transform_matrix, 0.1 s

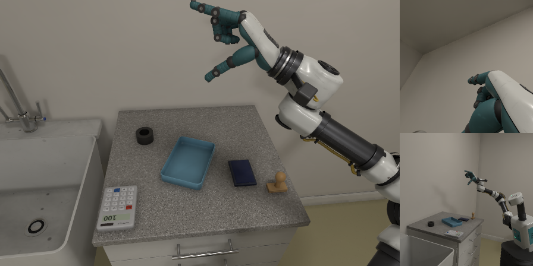R 498 -365 492, 87 42 -26, 31 -5 95, 82, tips 14 -19 120, 21 112 122, 6 44 75, -10 40 67, -21 38 62. Camera 217 8 675, 45 -60 -66, -78 -62 3
matrix: -0.390 0.312 0.867 0.498 0.904 -0.049 0.424 -0.365 0.175 0.949 -0.262 0.492; gripper: 0.082; thumb: 0.014 -0.019 0.120; index: 0.021 0.112 0.122; middle: 0.006 0.044 0.075; ring: -0.010 0.040 0.067; little: -0.021 0.038 0.062

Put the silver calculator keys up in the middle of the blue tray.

matrix: -0.512 0.328 0.793 0.502 0.853 0.091 0.514 -0.339 0.097 0.940 -0.327 0.472; index: 0.021 0.113 0.121; middle: 0.006 0.043 0.075; little: -0.020 0.038 0.062
